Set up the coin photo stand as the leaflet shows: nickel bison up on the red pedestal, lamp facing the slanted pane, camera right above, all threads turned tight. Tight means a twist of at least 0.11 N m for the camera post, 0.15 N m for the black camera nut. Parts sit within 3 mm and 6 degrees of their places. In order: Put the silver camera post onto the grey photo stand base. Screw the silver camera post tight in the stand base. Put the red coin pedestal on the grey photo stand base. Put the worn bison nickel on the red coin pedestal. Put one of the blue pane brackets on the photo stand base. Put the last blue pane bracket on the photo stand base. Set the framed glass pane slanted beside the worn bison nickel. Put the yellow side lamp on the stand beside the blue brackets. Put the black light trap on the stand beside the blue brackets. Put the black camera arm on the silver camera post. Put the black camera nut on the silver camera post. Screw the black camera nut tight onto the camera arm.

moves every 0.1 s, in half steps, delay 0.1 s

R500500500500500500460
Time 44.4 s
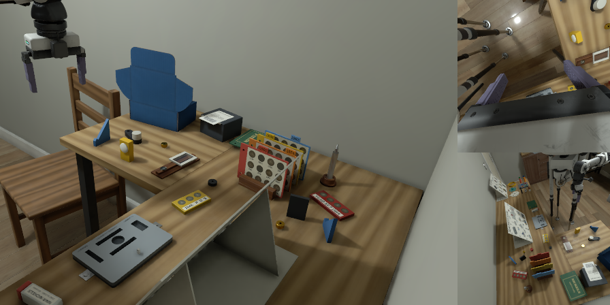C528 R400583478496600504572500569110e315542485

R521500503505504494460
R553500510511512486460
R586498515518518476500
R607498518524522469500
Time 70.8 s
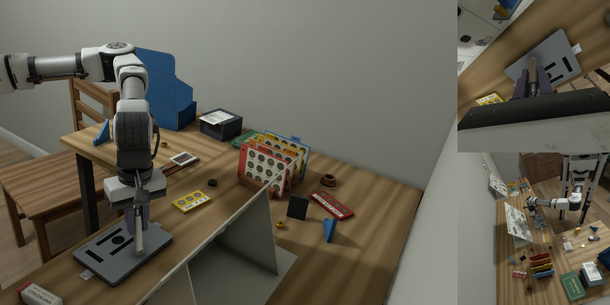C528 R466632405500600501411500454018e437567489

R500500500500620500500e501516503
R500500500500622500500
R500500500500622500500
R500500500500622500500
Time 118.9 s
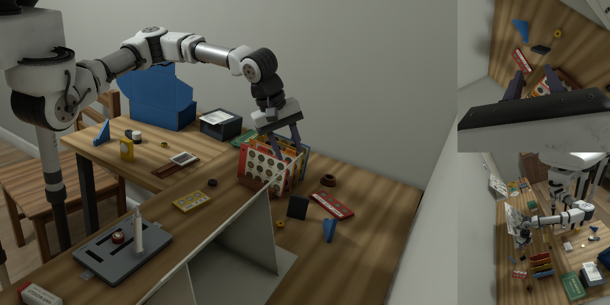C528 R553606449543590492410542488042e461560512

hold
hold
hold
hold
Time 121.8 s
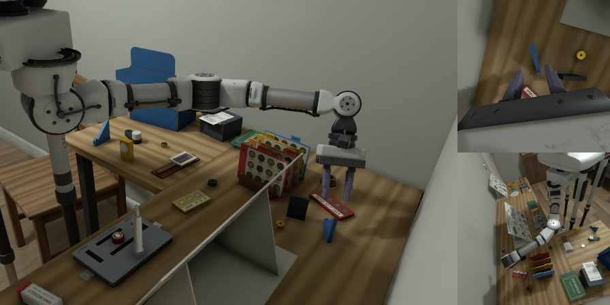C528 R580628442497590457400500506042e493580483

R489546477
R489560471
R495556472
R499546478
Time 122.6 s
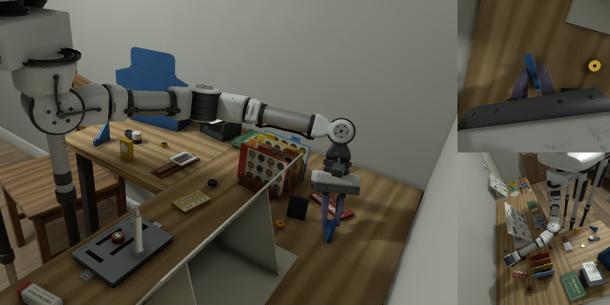C528 R578643434497590457400500506022e492588482

R500500498500500500478
hold
R500500500
hold
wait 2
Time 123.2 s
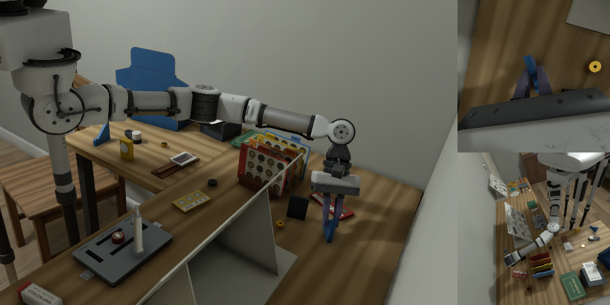C528 R578643434497590457400500506010e492588482

R500498500
R500486500
R500472500
R500460500
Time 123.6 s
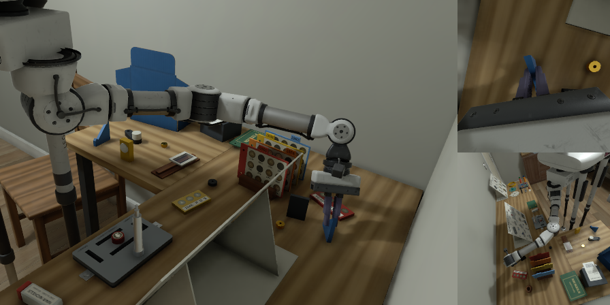C528 R578641434497590457400500506009e492586482

R500456502
R500470502
hold
hold
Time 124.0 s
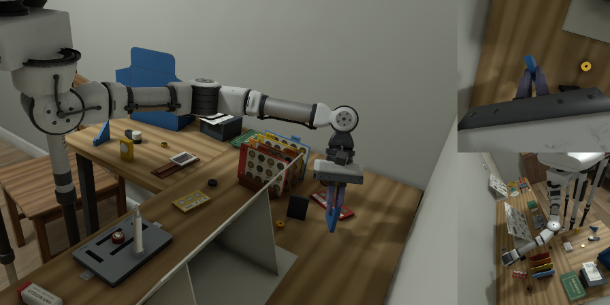C528 R578634434497590457400500506009e492583483

hold
R491470510504492498500
R483442523508480492500
R470432544515464485500
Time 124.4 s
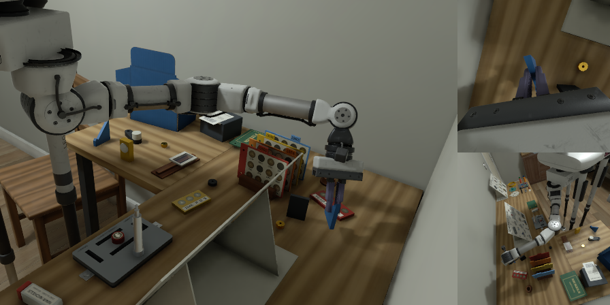C528 R577631436500591459400501502009e491582484

R455440556519452481500
R443444549517446479500
R436442531515446475500
R436442499511446473500e425436550
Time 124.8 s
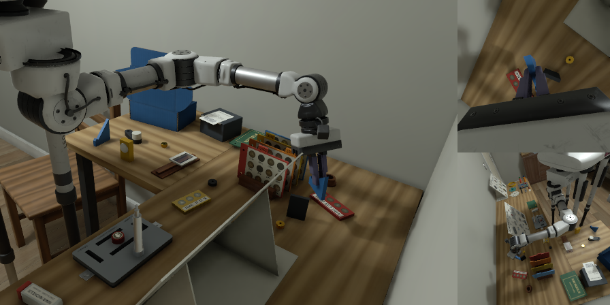C528 R567618446526593475407517469009e476571502

R437442471507446472500e449434525
R442446453506448470500e472436505
R450452453504454470500e486438491
R470472468501470480500
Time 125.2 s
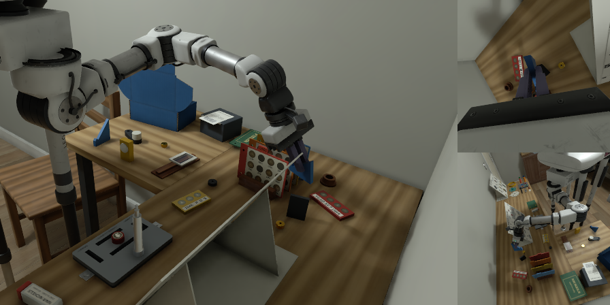C528 R554605439554584498434541437009e464554508

R489490489
hold
hold
hold
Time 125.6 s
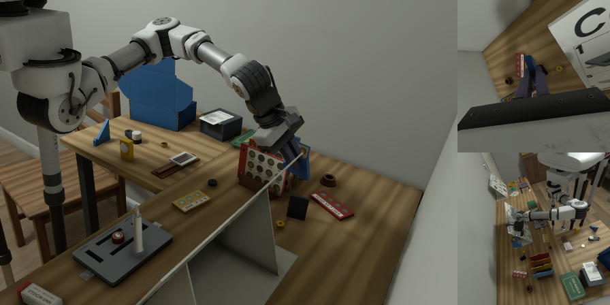C528 R552604437557582501439543433009e463552508

B496497504
B490492510
B483486518
B476480526
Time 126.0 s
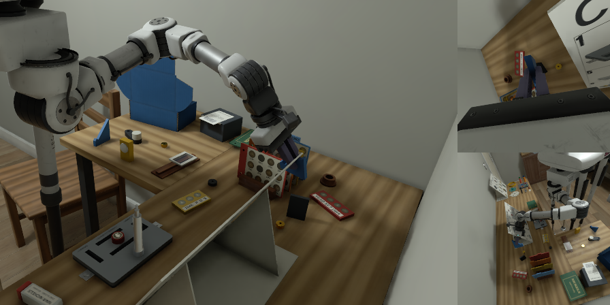C528 R550604440557582502440543432009e461552508

B470475533
B464470539
B460465544
B455461549
